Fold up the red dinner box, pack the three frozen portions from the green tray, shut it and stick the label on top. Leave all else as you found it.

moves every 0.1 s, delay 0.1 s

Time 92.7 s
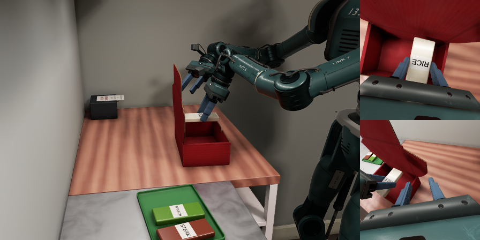C520 R505587568443558441428500569044e602568637 L520604534458591495487500599053e574561469

L499518502
L498537503500499500500e506511507
L498546502e508514508
L498543500e508514507
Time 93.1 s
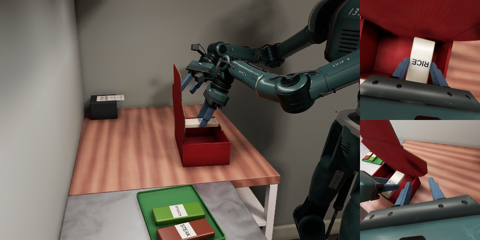C520 R505587568443558441428500569044e602568637 L520612535458591495486500599053e575563470

L499535499e507513506
L499523500e504507505
L499511500
hold
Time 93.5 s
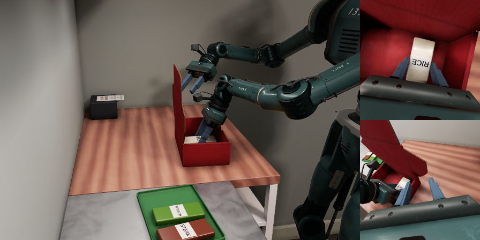C520 R505587568443558441428500569044e602568637 L519627535458591494486500599053e578568473

hold
L500501500500500500510
hold
hold
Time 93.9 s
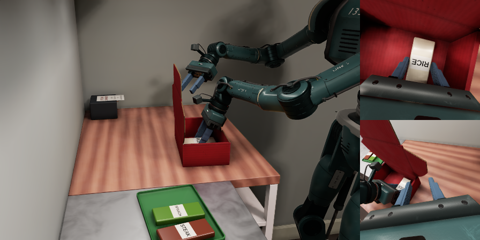C520 R505587568443558441428500569044e602568637 L519628535458591494486500599060e578568473

hold
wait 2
L501478499
L502456498500500500503
L502446495
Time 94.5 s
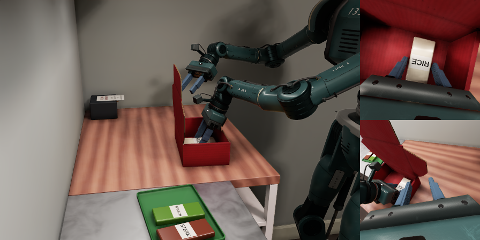C520 R505587568443558441428500569044e602568637 L519625535458591495486500599063e577567472

L503452490
L505467474499499500500e495489472
L508484458e500496460
L508496448500498499500e507502451
